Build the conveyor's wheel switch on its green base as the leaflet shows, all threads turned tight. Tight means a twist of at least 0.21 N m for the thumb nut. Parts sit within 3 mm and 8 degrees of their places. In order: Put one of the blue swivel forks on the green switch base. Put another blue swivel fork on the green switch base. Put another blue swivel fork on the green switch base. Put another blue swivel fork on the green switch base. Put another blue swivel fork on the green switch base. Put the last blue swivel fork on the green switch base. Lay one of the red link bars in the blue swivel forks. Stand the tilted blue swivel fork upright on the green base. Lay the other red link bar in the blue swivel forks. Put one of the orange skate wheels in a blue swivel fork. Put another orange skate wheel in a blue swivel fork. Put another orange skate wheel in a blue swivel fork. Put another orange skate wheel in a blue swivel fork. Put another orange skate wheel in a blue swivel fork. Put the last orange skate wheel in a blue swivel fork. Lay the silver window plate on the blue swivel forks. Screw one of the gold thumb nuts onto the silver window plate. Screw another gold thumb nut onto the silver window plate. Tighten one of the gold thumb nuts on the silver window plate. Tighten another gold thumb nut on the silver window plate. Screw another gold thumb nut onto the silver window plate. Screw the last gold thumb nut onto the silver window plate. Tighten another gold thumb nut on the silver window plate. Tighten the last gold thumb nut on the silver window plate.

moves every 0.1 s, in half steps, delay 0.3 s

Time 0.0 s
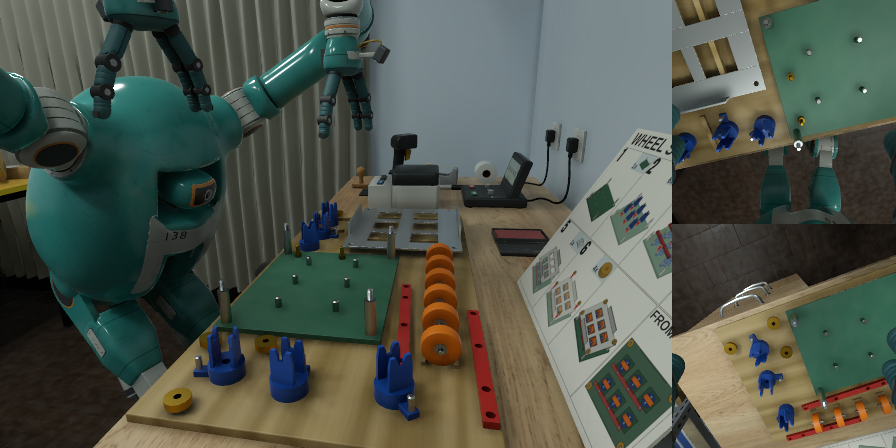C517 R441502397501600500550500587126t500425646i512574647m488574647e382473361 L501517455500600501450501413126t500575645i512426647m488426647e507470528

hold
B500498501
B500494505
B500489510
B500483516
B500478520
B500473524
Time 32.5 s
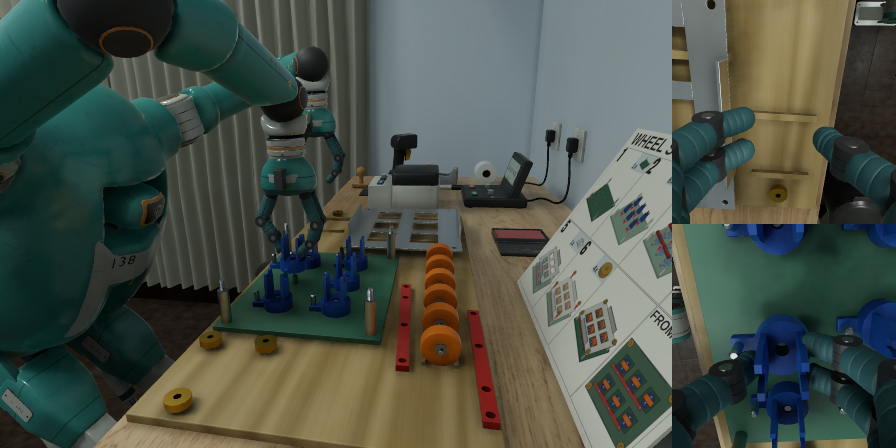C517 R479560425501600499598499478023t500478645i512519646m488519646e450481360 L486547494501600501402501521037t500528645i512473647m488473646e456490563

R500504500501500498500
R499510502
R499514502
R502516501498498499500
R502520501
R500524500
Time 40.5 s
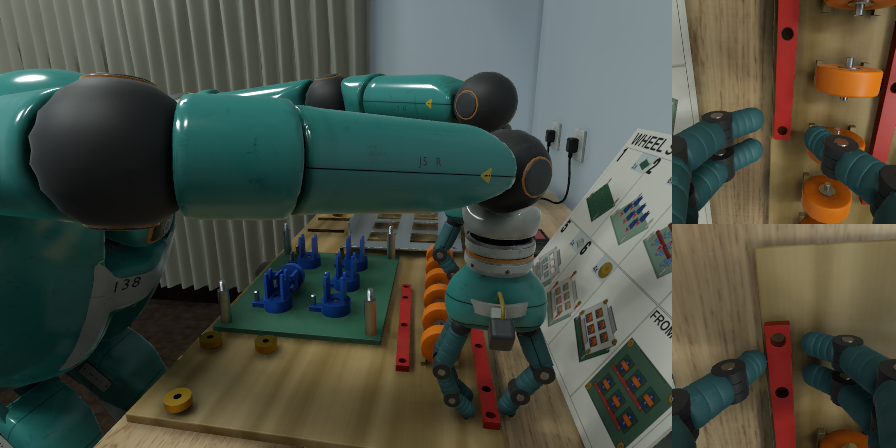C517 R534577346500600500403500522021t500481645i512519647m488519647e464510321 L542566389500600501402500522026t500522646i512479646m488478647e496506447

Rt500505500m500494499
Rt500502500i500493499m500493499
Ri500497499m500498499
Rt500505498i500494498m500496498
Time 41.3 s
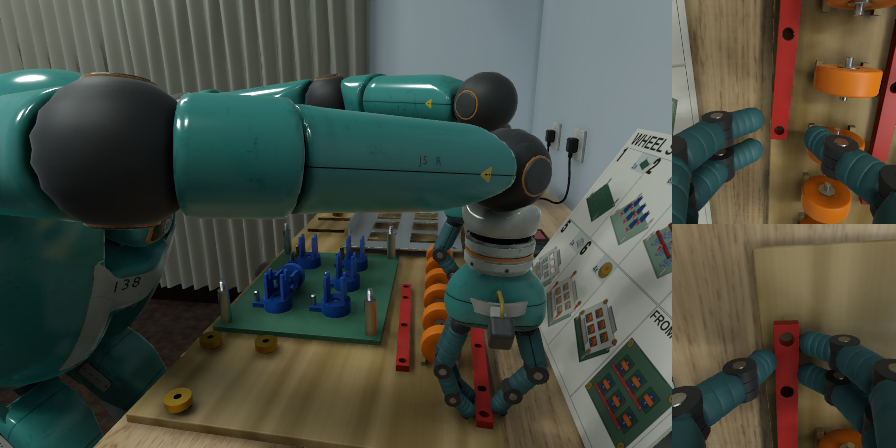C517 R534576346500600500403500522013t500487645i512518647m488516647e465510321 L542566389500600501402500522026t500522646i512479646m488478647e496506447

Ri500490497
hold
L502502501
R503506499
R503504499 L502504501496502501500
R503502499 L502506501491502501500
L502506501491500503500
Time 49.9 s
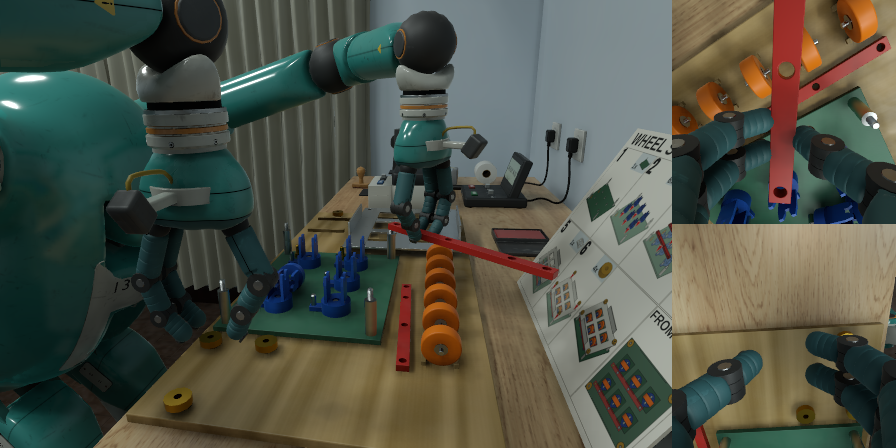C517 R470547336500600501403500522027t500477646i512522646m488522646e413490288 L522548397499600502440501420010t500513645i512486646m488486647e498489467

L449500524499410502500e490470532
L447500523500410500500
L446498525500408500500
L448500526502408501500
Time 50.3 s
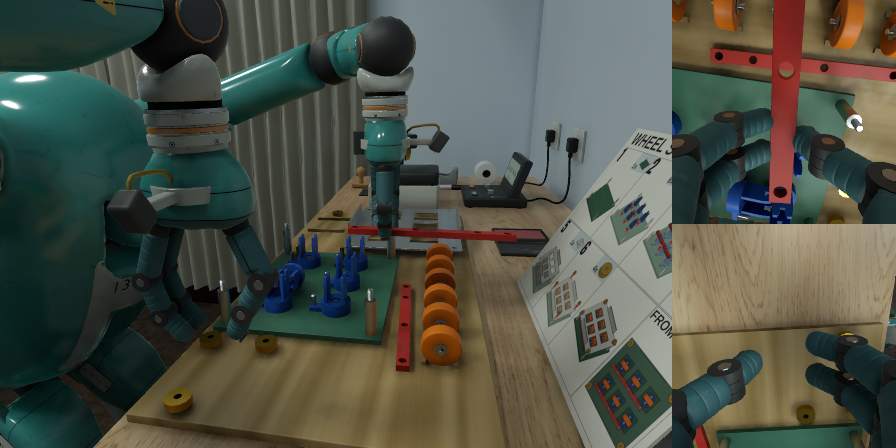C517 R470547336500600501403500522027t500477646i512522646m488522646e414490288 L510549402498600501504501400010t500513645i512486646m488486647e497484476

L449500524499410502500
L447500523499410502500e483468522
L453504523502418501500
L461512517502432501500
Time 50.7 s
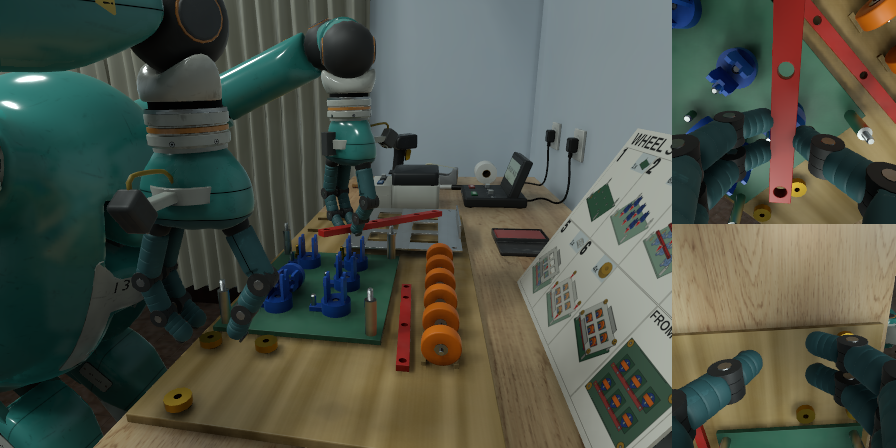C517 R470547336500600501403500522027t500477646i512522646m488522646e414490288 L500549407499600501560501420010t500513645i512486646m488486647e495479480

L474534511500454500500
L488560505500478500500
L497574501
L500574500499498502500
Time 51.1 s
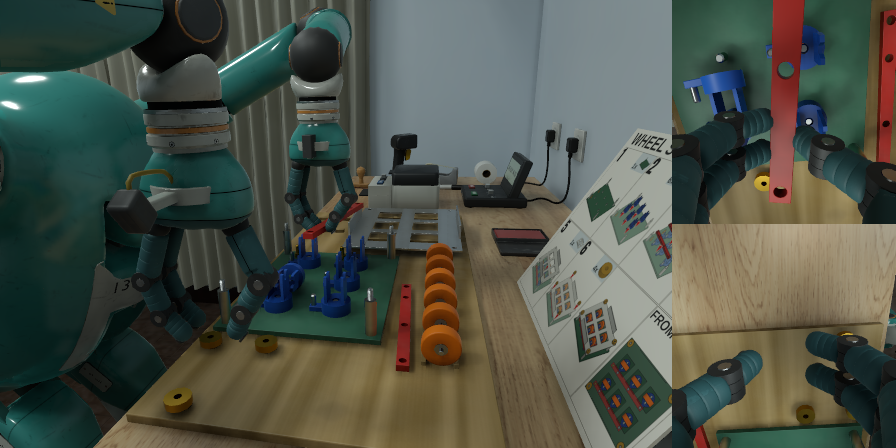C517 R470547336500600501403500522027t500477646i512522646m488522646e414490288 L489551412499600500596501471010t500513645i512486646m488486647e492474485

L502556501e510520488
L500530500e505510491
L500508500e501502496
hold
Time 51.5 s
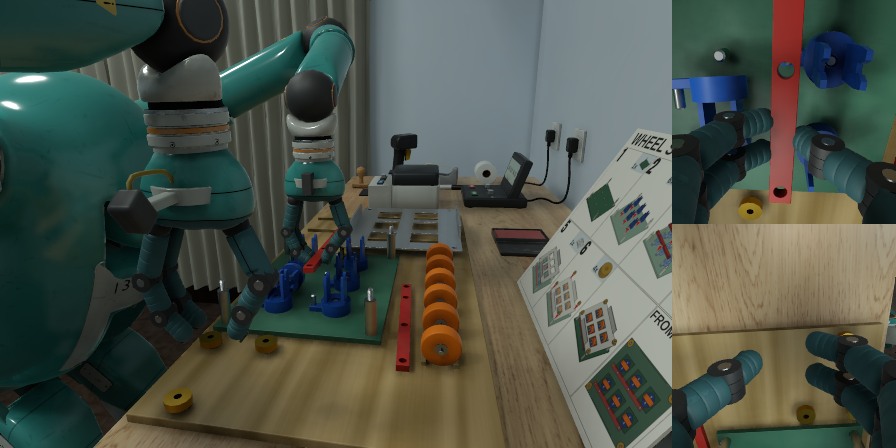C517 R470547336500600501403500522027t500477646i512522646m488522646e414490288 L488566412498600499597502478010t500513645i512486646m488486647e495481482

hold
hold
hold
R501500517506500500500t500494500i500506500m500506500 L499480502
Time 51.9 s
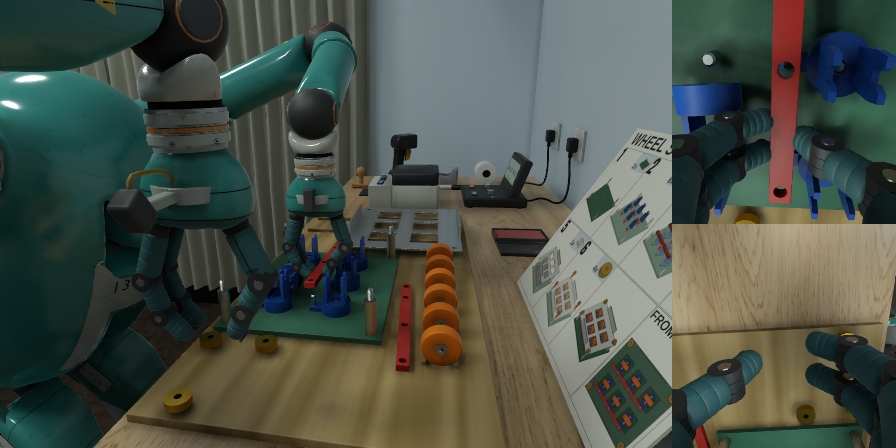C517 R470547336500600501403500522027t500477646i512522646m488522646e414490288 L488568412498600499597502477010t500513645i512486646m488486647e495481482

R503500539515500498500 L502458507
R506500569526498496500 L508440530
R510500595537498495500 L511436558
R511500612542498494500e524502505 L518452589
R509500618544496495500m500501500e531502509 L524474610
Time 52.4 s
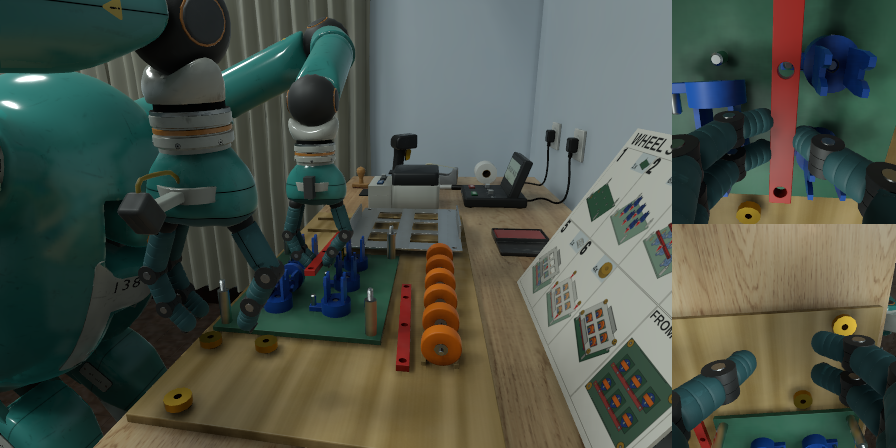C517 R471547345501599512402499522038t500472646i512527647m488527646e415490288 L489560415498600499597502477010t500513645i512486646m488486647e493478486

R509500620545496495500e533508508 L526486619503500499500
R511504619546498493500 L526488619
R511508619547498491500 L526488619
R510516616544498493500 L527490622
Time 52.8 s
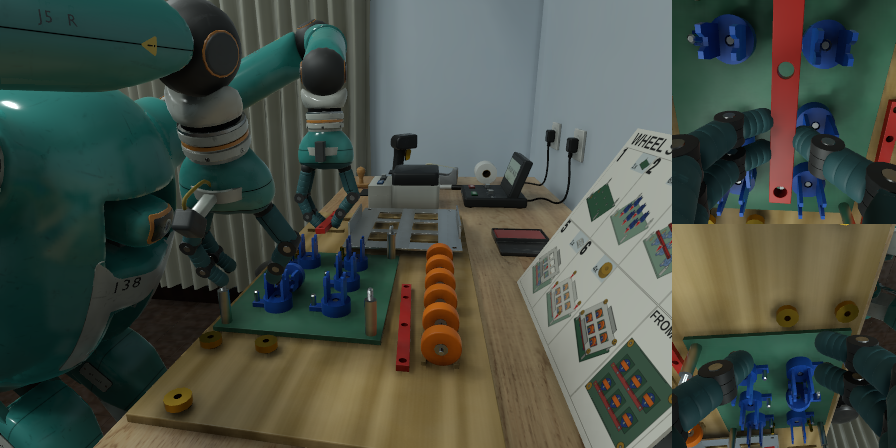C517 R473547371504591542402496518039t500471646i512528647m488528646e422492290 L493553437499600499597501477010t500513645i512486646m488486647e485477510

R510538604540498493500e553540517 L527490622e430528591
R507560584533498494500 L527490622e425526581
R503568551522500496500 L526488619
R501564523511500497500 L526488619
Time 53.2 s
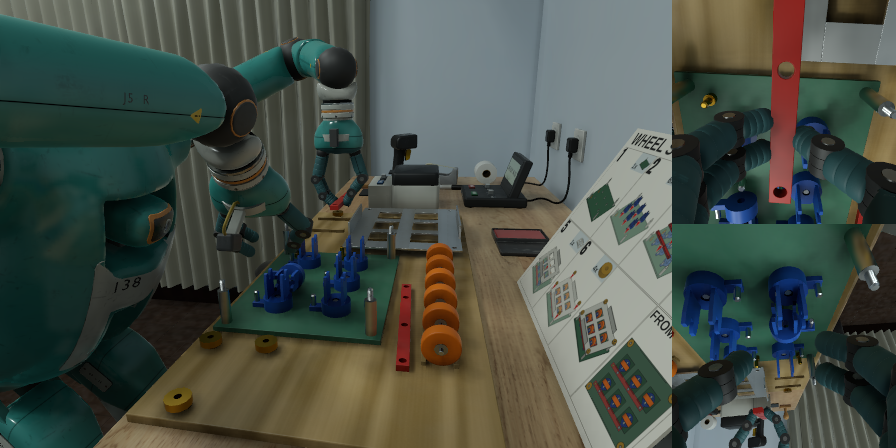C517 R475551396507573568401495515039t500471646i512528647m488528646e433499293 L499551463499600499597501477010t500513645i512486646m488486647e471484533

R500540508 L528488620
R499518502 L525490615
L519492594
L515494567
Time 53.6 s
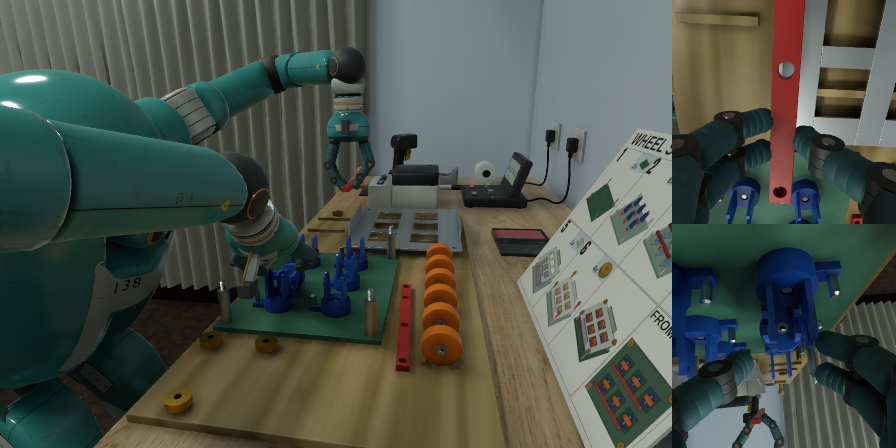C517 R476563404508565576401496514040t500471646i512528647m488528646e439507295 L505548490499600499597501477010t500513645i512486646m488486647e456491546

L510496536
L505498512
L502498501
hold
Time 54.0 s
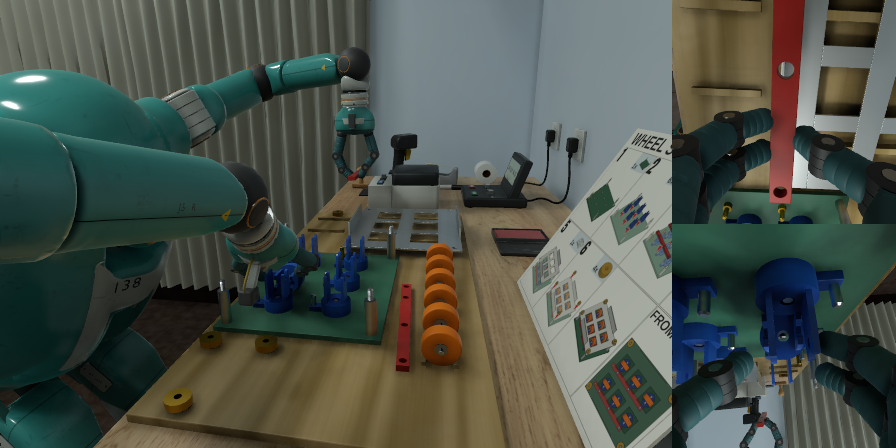C517 R476563404508565575401496514040t500471646i512528647m488528646e439508295 L508547505499600499597501478010t500513645i512486646m488486647e449494550

hold
R500508506497500497500
R500516513495502494500
R499518516495502494500
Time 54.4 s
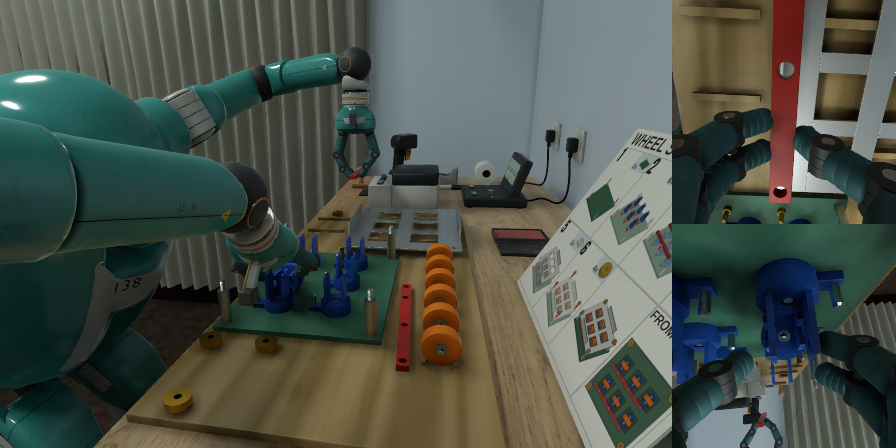C517 R476563403508565575401496514040t500471646i512528647m488528646e439508295 L508547505499600500597501477010t500513645i512486646m488486647e449494550

R499518516497500495500e521492515
R500518521e522500515
R501518523e524512518 L500500500498500499500
R502516520e521510515 L500500500e497500501
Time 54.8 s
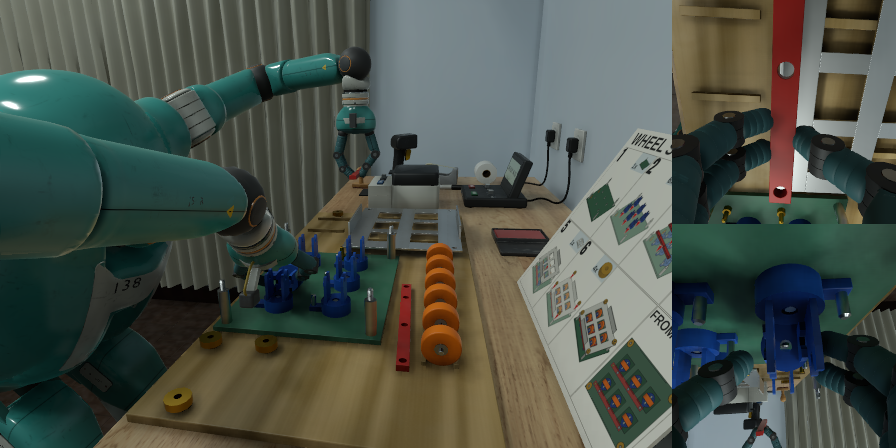C517 R476567406511567573401500515040t500471646i512528647m488528646e442507297 L508547505499600500597501477010t500513645i512486646m488486647e449494550

R502512513
R500506506
hold
R500500500
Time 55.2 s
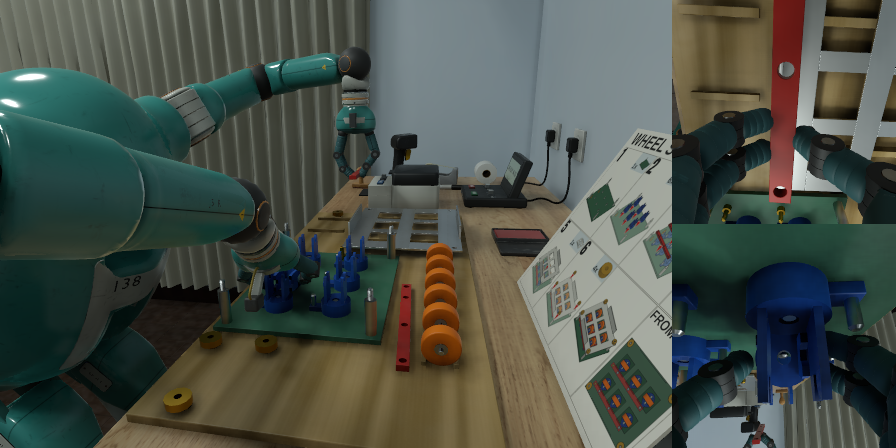C517 R476571411511567573401501514040t500471646i512528647m488528646e447509301 L508547505499600499597501477010t500513645i512486646m488486647e449494550

Rt500504500i500496500m500496500
Rt500505500i500495500
Rt500505500i500495500m500496500
Rt500505500i500495500m500496500
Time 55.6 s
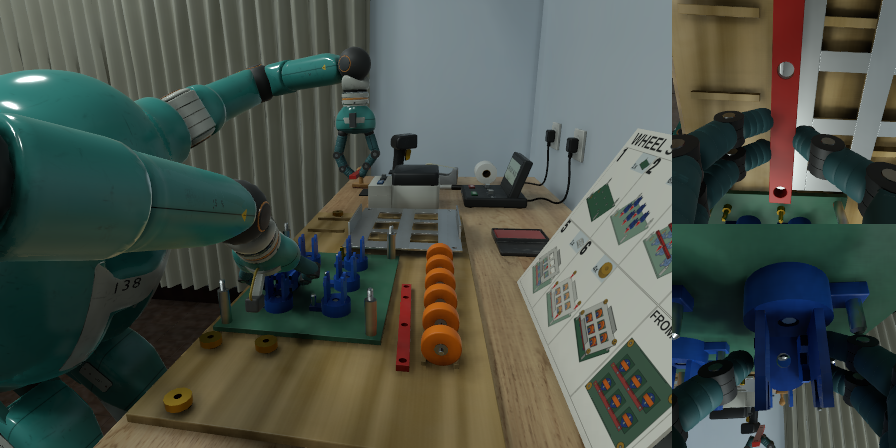C517 R476570411511567573401501514040t500471646i512528647m488528646e448509301 L508547505499600499597501477010t500513645i512486646m488486647e449494550

Rt500505500i500495500m500496500
Rt500505500i500495500m500496500
Rt500500499i500500499m500496500
Rt500509497i500494498m500494499
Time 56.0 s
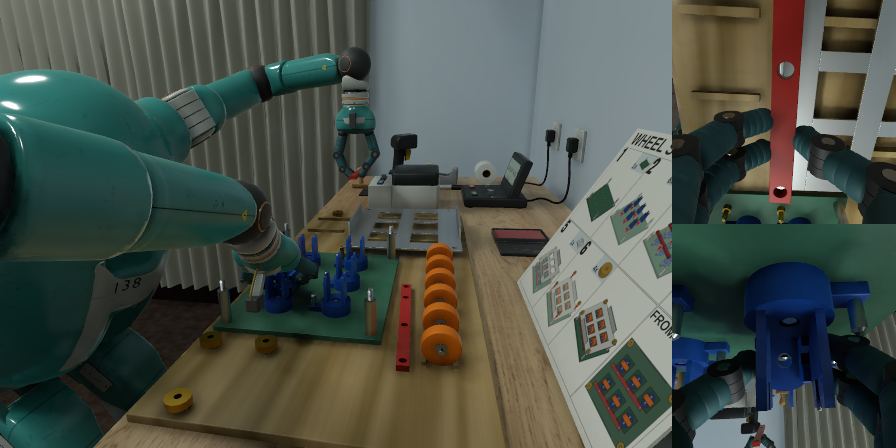C517 R477571411511567573401501514027t500478646i512522647m488523646e448509301 L508547505499600499597501477010t500513645i512486646m488486647e449494550

Rt500518493i500487496m500488496
Rt500525489i500482493m500484493
Rt500523490m500483494 Lt500480490i500517492m500517493
Rt500523490i500481494m500483494
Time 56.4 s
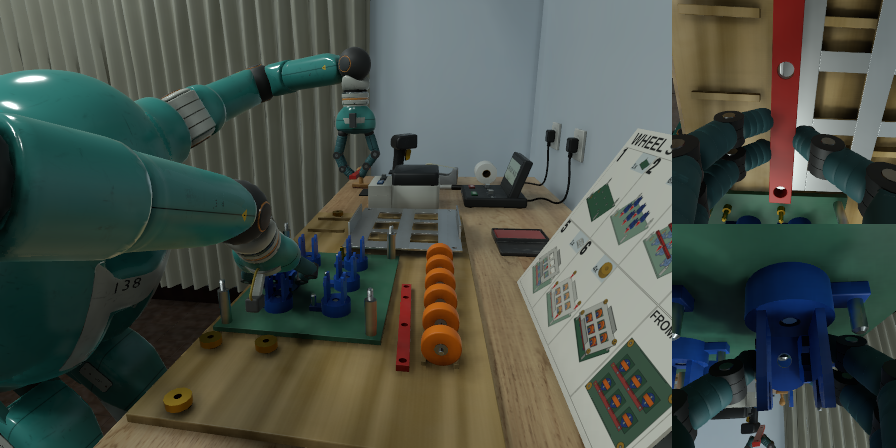C517 R477571411511567573401501514024t500480645i512521646m488521647e448509301 L508547505499600499597501477010t500513645i512486646m488486647e449494550

hold
hold
R501488503
R501474504
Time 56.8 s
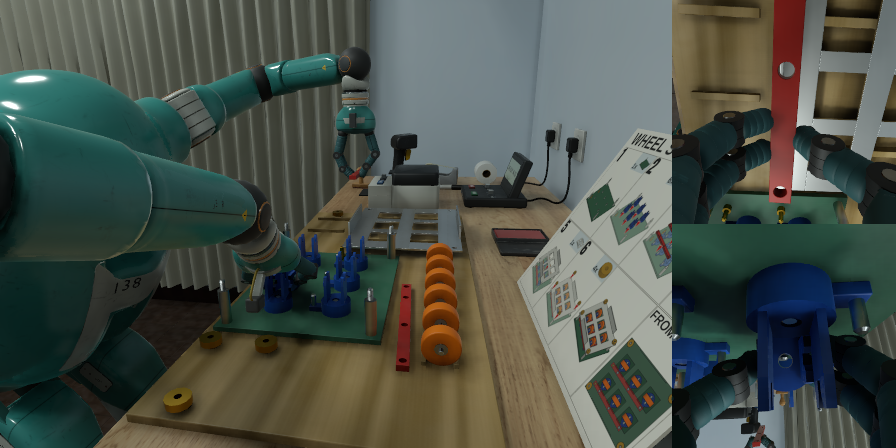C517 R477571411511567573401501514023t500480645i512520646m488521646e448509301 L508547505499600499597501477010t500513645i512486646m488486647e449494550

R501454509489500503500
R504444514473500506500
R505458525451502510500e558412583
R507482531429502513500
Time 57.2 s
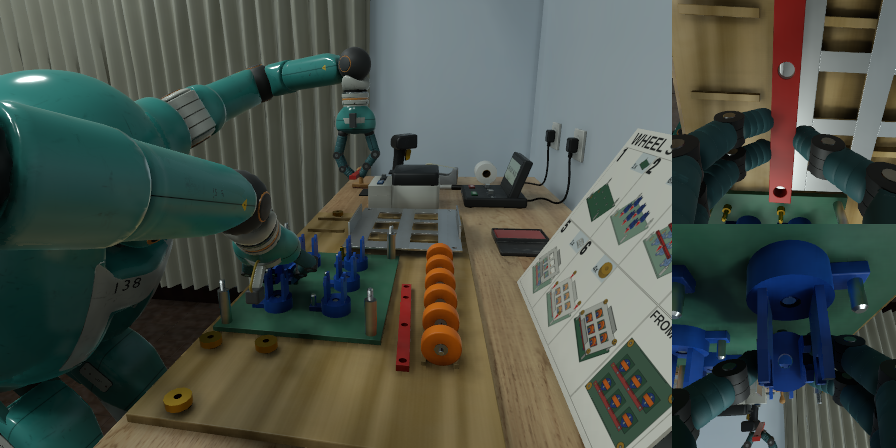C517 R477565412511569571401501515023t500480645i512520647m488521646e448505302 L508547505499600499597501477010t500513645i512486646m488486647e449494550

R508496536417504516500
R507498538413504517500e568428699
R508500536409504516500e546448717
R506502535412504514500e523478723
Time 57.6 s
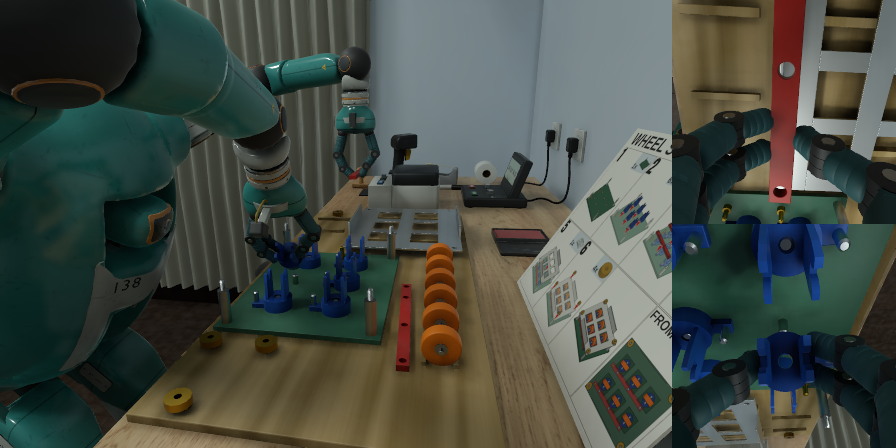C517 R478560418504595531401498517023t500480645i512520647m488521646e463487328 L508547505499600499597501477010t500513645i512486646m488486647e449494550

R504504533423504512500e503504694
R504504526438502510500
R502508515461500505500
R500510506483500501500
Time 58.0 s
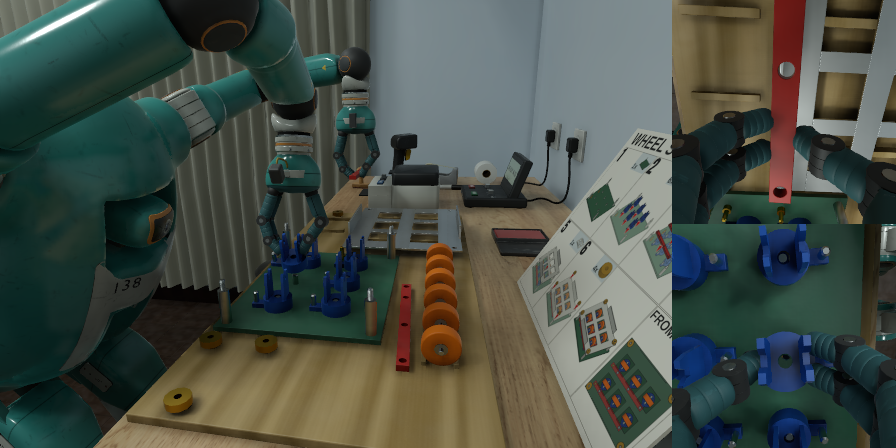C517 R479560423494597475402499521023t500480645i512520647m488521646e469480363 L508547505499600499597501477010t500513645i512486646m488486647e449494550

hold
R500502500500500500500
hold
hold
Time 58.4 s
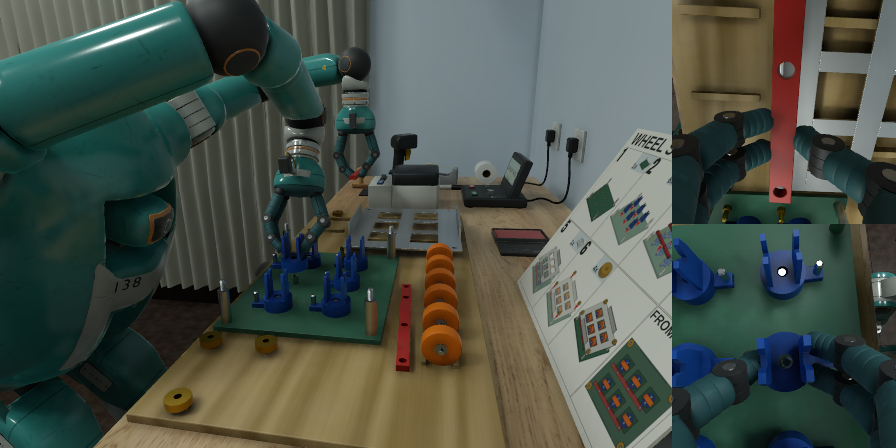C517 R479561425490587452403501522023t500480645i512520647m488521646e468485386 L508547505499600499597501477010t500513645i512486646m488486647e449494550

R499506502499500502500
R501510503499502502500
R501514503499502504500
R501516503
R499520502
R500524500
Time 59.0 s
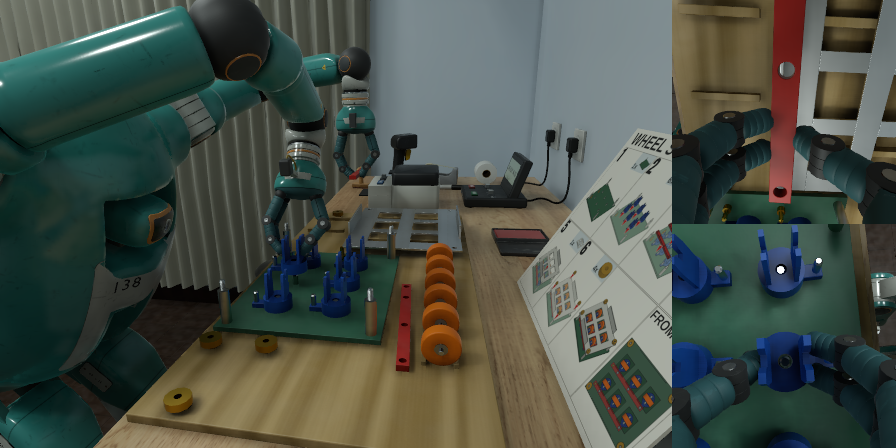C517 R479562426489587452403500523023t500480645i512520647m488521646e468486386 L508547505499600499597501477010t500513645i512486646m488486647e449494550

R500522500500502500500
R500516500
R500508500
hold
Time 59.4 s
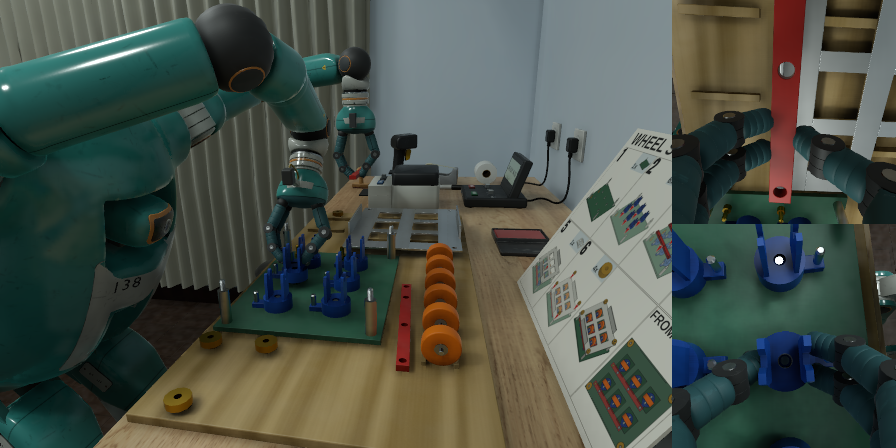C517 R479567426487587452403499523023t500480645i512520647m488521646e469490387 L508547505499600499597501477010t500513645i512486646m488486647e449494550

hold
Rt500511496i500490497m500491497 Lt500478489i500518492m500518492
R500502500500498500500t500499500i500499500m500499500 L499500497
Rt500499500i500501500m500501500 L497500484
Rt500498500i500503500m500503500 L493502462
R500498500t500497500i500504500m500504500 L487506429
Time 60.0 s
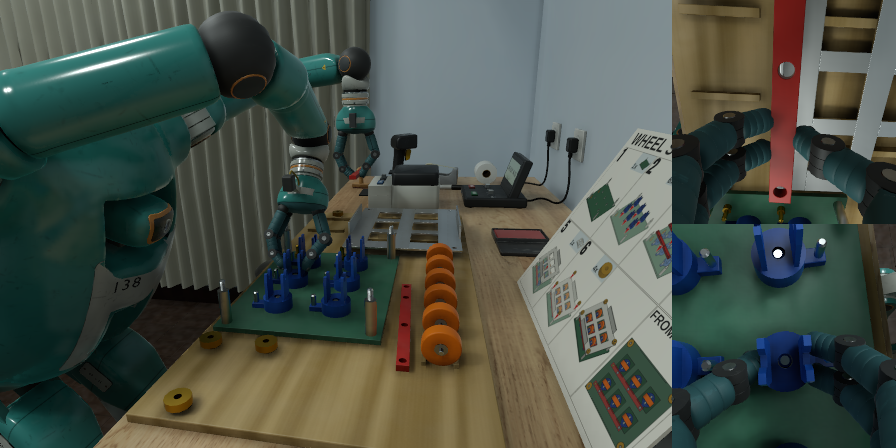C517 R479569426487587452403499524024t500480645i512521647m488521646e469491388 L508547505499600499597501477010t500513645i512486646m488486647e449494550

R501486498t500494500i500505500m500505500e496486501 L480508402
R500458492m500503500e493468489 L474510387
R498432479502500501500e494452467 L474510381e566464449
R495422450509500499500e493436427 L473508378e570458438
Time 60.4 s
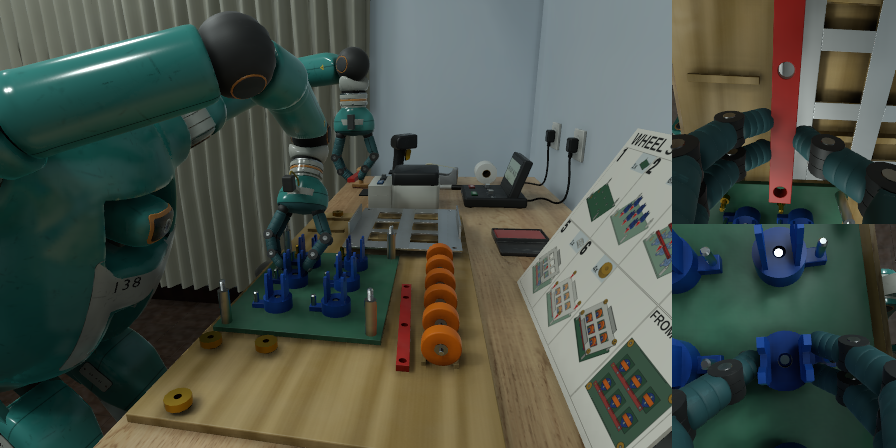C517 R479568426487587452403499523031t500476645i512524647m488524646e469490388 L506548494499600499597501477010t500513645i512486646m488486647e455491547

R492426418514502496500e491432386 L473508378
R490450392518502497500e488446358 L475510379
R487476381520500496500e479464345 L475510379499500502500
R486490376520500496500e468480341 L475510379
